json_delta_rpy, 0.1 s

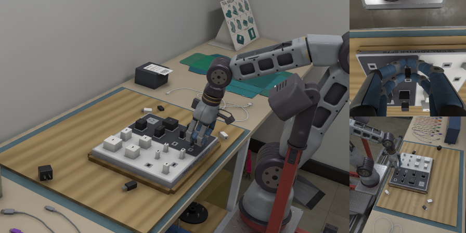R 573 57 90, 16 0 -99, -1 100 0, 0, tips 18 -9 144, 18 5 143, -18 13 146, -18 -13 146. Base. Camera 108 1214 789, 39 -81 -45, -87 -48 11

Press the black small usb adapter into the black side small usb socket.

{"arm": {"grip": 0.06, "thumb": {"thumb_x": 0.0, "thumb_y": 1.4, "thumb_z": -0.5}, "index": {"index_x": 0.0, "index_y": -1.4, "index_z": -0.8}, "middle": {"middle_x": 0.0, "middle_y": -1.2, "middle_z": -0.4}, "ring": {"ring_x": 0.0, "ring_y": 1.1, "ring_z": -0.4}}}
